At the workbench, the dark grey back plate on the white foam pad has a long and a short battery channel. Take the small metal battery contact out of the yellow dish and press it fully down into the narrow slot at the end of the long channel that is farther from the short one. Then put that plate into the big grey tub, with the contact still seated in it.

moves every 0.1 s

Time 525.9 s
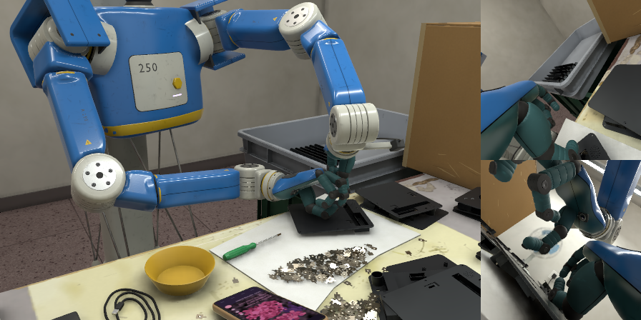C519 R544590435561550438540413470000t520539603i518562608m506534576e427578443 L550588465507598518508518402034t515490615i515416616m506466576e533509502

hold
hold
hold
hold
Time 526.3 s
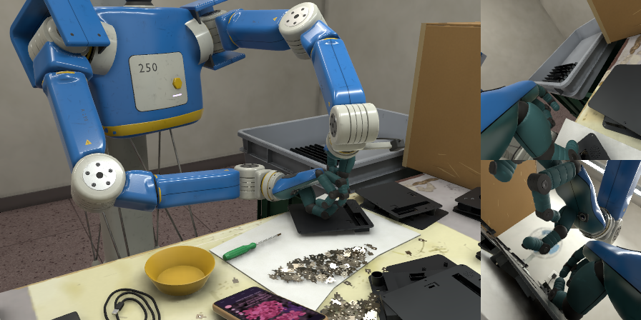C519 R544590435561550438540413470000t520539603i518562608m506534576e427578443 L550588465507598518508518402034t515490615i515416616m506466576e533509502

hold
hold
hold
hold
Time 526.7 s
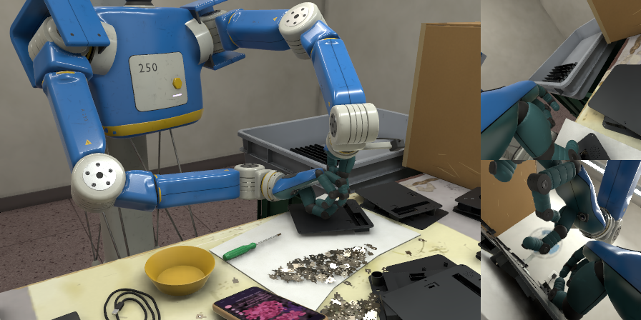C519 R544590435561550438540413470000t520539603i518562608m506534576e427578443 L550588465507598518508518402034t515490615i515416616m506466576e533509502

hold
hold
hold
hold
